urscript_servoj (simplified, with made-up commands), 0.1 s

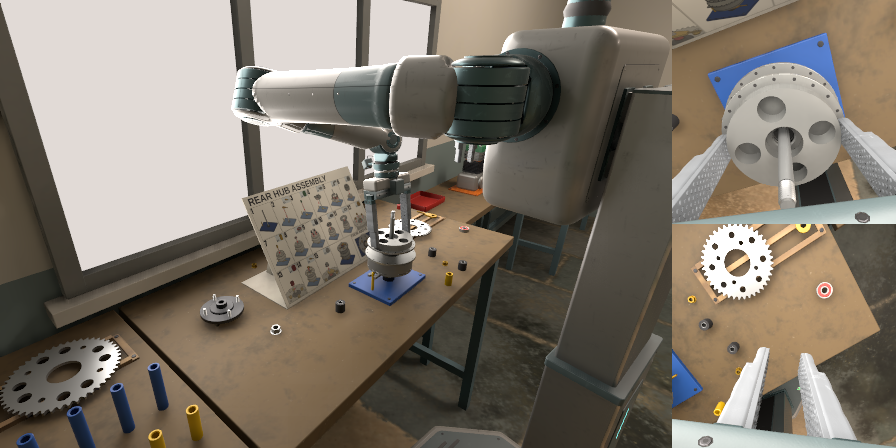R joints 114 64 -115 134 -84 81 -83, 434 -319 296, 0 1 -100, -50 -86 -1, 31. L joints 90 22 -113 124 87 -69 101, 391 53 144, -17 0 -98, 0 -100 0, 111. Torso joints 865. Base. Camera -228 752 579, 71 -58 -40, -63 -78 1
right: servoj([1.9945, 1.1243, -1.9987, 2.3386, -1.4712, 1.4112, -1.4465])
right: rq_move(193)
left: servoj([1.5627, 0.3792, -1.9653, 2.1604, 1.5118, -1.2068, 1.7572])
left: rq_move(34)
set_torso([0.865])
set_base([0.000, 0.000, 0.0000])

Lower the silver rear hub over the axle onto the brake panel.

left: servoj([1.5616, 0.3778, -1.9656, 2.1577, 1.5125, -1.2070, 1.7560])
left: rq_move(0)
set_base([0.000, 0.000, 0.0003])
